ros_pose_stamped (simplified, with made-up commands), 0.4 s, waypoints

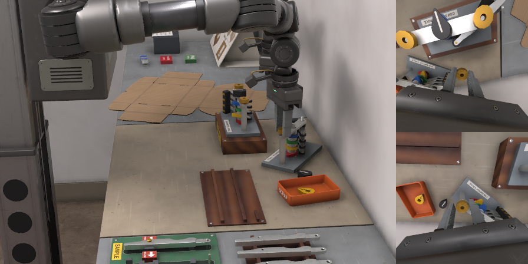R 558 -42 110, 0 0 -100, -26 97 0, 33. L 565 171 136, 0 0 -100, 45 90 0, 25. Base. Camera 269 -1597 730, 4 93 -37, 100 -5 -2
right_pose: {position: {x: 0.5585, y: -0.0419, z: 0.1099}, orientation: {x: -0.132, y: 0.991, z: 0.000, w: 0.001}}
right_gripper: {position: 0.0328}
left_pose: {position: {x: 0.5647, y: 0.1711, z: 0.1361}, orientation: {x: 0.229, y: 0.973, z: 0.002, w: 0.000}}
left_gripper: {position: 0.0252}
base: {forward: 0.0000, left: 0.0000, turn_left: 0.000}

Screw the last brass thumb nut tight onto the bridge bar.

right_pose: {position: {x: 0.5588, y: -0.0416, z: 0.1110}, orientation: {x: -0.526, y: 0.851, z: 0.001, w: 0.000}}
left_pose: {position: {x: 0.5649, y: 0.1714, z: 0.1372}, orientation: {x: 0.229, y: 0.973, z: 0.002, w: 0.000}}
left_gripper: {position: 0.0155}
base: {forward: -0.0001, left: 0.0000, turn_left: 0.000}
